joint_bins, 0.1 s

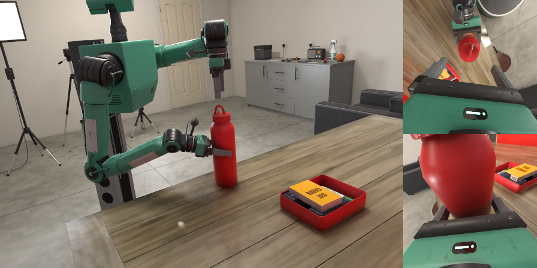R joints -12 3 3 125 -145 46 -29, 543 -208 151, 89 35 -29, 37 -93 0, 89. L joints 97 -12 -81 68 -87 100 -94, 536 -208 375, 0 1 -100, -8 100 1, 110. Torso joints 656. Camera 748 -1230 576, -26 91 -32, 96 25 -9

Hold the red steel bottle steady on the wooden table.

128 128 128 128 128 128 128 184 128 128 128 128 128 128 128 255 128
